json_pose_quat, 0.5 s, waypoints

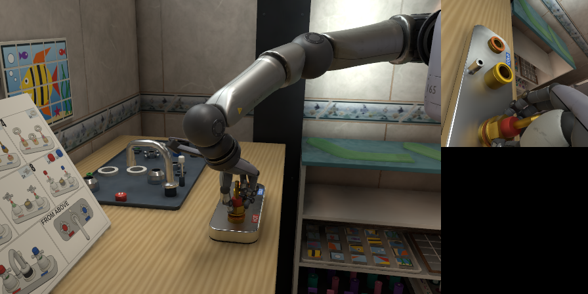R 501 -10 59, 0 1 -100, -79 -62 0, 24, tips 13 21 104, 21 58 105, 5 57 104, -8 36 47. Base. Camera 623 706 396, -12 -95 -29, -99 12 1
{"arm": {"position": [0.501, -0.010, 0.059], "rotation": [0.002, -0.899, 0.437, 0.003], "gripper": 0.024, "thumb": [0.013, 0.021, 0.104], "index": [0.021, 0.058, 0.105], "middle": [0.005, 0.057, 0.104], "ring": [-0.008, 0.036, 0.047]}, "base": [0.000, 0.000, 0.000]}

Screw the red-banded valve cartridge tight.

{"arm": {"position": [0.498, -0.010, 0.059], "rotation": [0.003, -0.989, -0.149, 0.001], "gripper": 0.042, "thumb": [0.013, 0.012, 0.104], "index": [0.020, 0.067, 0.105], "middle": [0.006, 0.066, 0.105], "ring": [-0.008, 0.034, 0.053]}}
